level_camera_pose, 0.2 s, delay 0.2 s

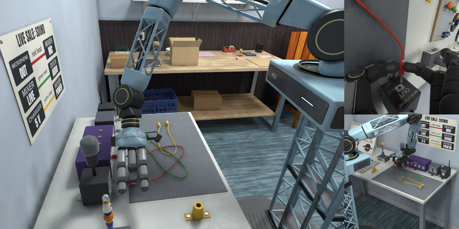R -105 536 527, 11 76 -64, 14 -65 -74, 6, tips 0 -17 157, 30 95 176, 0 12 159, -30 96 176. Base. Camera 572, 1 48 88, 100 -3 0
R474634382511576436514435426006t500500500i500500500m500500500r500500500 B500500500

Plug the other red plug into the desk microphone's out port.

R473634381511575435513434426000t500517489m500472481
